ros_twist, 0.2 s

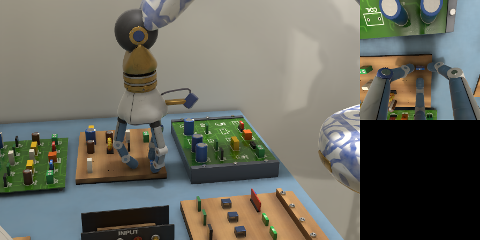R 571 7 30, -5 -4 -100, 50 86 -6, 33, tips 0 -23 147, 23 13 147, -21 12 148. Base. Camera 604 848 455, -11 -92 -38, -99 11 1

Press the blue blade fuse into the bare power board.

twist: {linear: {x: -0.003, y: 0.000, z: 0.066}, angular: {x: -0.02, y: -0.07, z: -0.65}}
gripper: {position: 0.033}
thumb: {thumb_x: 0.000, thumb_y: 0.000, thumb_z: 0.000}
index: {index_x: -0.008, index_y: -0.005, index_z: 0.000}
middle: {middle_x: 0.004, middle_y: -0.005, middle_z: 0.001}
cmd_vel: {linear: {x: 0.000, y: 0.000}, angular: {z: 0.00}}
